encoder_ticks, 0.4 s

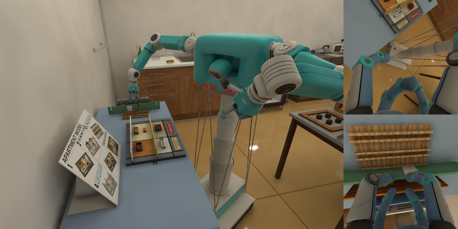R joints 30 94 -77 87 -85 37 -104, 308 -652 109, 11 -8 -99, 25 -96 11, 29, tips 0 -21 123, 21 0 123, 0 21 123, -21 0 123. L joints 59 65 -39 80 -59 99 -77, 462 302 396, -22 -61 -76, -25 -72 65, 72, tips 0 102 102, 33 0 123, 0 17 79, -33 0 123. Torso joints 574. Base. Camera 965 589 681, -57 -68 -46, -76 66 -2
2394,3123,1176,3038,1082,2467,868,29,0,-21,123,21,0,123,0,21,123,-21,0,123,2715,2787,1599,2961,1381,3171,1167,72,0,102,102,33,0,123,0,17,79,-33,0,123,574,0,0,2048

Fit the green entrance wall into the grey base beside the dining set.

2382,3118,1176,3024,1099,2453,824,29,0,-21,123,21,0,123,0,21,123,-21,0,123,2715,2787,1600,2961,1381,3170,1168,72,0,102,102,33,0,123,0,17,79,-33,0,123,574,0,0,2048
